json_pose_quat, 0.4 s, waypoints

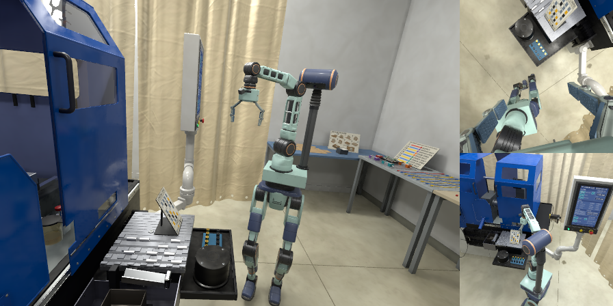R 287 -207 1352, 0 0 -100, 0 -100 0, 138. Base. Camera 1483 84 1514, -92 -28 -26, -31 94 9
{"arm": {"position": [0.287, -0.207, 1.352], "rotation": [0.000, 1.000, 0.000, -0.001], "gripper": 0.138}, "base": [0.000, 0.000, 0.000]}

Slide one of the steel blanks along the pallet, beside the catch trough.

{"arm": {"rotation": [0.000, 1.000, 0.000, 0.000]}, "base": [0.053, 0.031, 0.019]}
